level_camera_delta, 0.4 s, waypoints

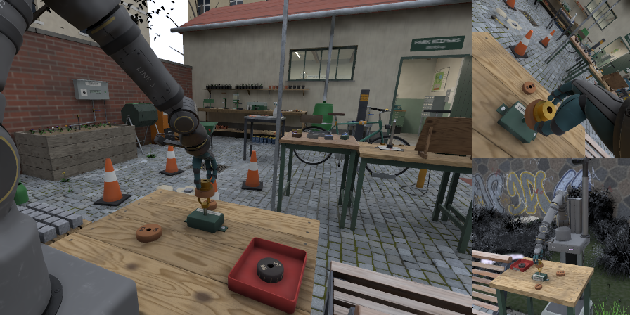R -84 225 599, -1 100 -1, 40 1 91, 46, tips 13 10 105, 18 69 106, 4 69 105. Base. Camera 361, 0 25 97, 100 -2 0

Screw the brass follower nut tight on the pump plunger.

R499499502502407500501t500500500i500500500m500500500 B500500500
